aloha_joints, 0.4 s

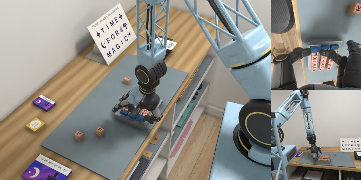R joints 23 42 -4 137 -3 -9 -14, 478 -217 65, 15 -11 -98, 98 -14 17, 25, tips 0 -27 158, 30 105 171, 0 21 160, -30 106 171. Torso joints 663. Base. Camera 199 599 996, 26 -69 -67, -94 -35 0
[0.405, 0.728, -0.062, 2.390, -0.055, -0.164, -0.245, 0.16, 0.000, -0.027, 0.158, 0.030, 0.105, 0.171, 0.000, 0.021, 0.160, -0.030, 0.106, 0.171, 0.663, 0.000, 0.000, 0.000]

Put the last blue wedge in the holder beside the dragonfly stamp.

[0.460, 0.759, -0.032, 2.454, -0.086, -0.388, -0.252, 0.07, 0.000, -0.025, 0.157, 0.030, 0.105, 0.171, 0.000, 0.017, 0.158, -0.030, 0.106, 0.171, 0.663, 0.000, 0.000, 0.000]
